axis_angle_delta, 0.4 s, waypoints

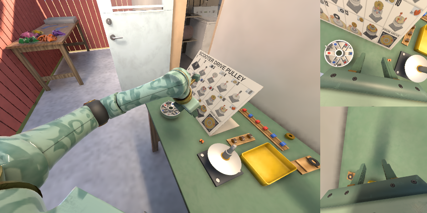R 372 -457 182, -20 -36 -91, -87 50 -1, 46. L 538 28 141, 39 -31 -87, -62 -78 0, 48. Base. Camera 149 28 522, 67 25 -70, 35 -94 0

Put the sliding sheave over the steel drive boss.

right position: 0.0 0.0 0.0
left position: 8.9 11.4 -6.0; rotation: 0.02 -0.02 1.00 8.4
base: 0.0 0.0 0.0
